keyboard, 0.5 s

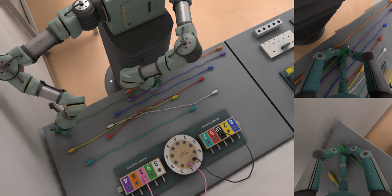R -422 1027 216, -54 79 -29, 70 61 38, 15, tips 0 -16 146, 14 8 147, -14 8 147. L 53 1029 476, 54 79 29, 69 -62 38, 16, tips 0 16 146, 14 -8 147, -13 -8 147. Base. Camera 1868, 0 94 35, 100 0 0

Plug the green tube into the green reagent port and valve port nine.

R> f3 L> f4 middle 0 -1 0
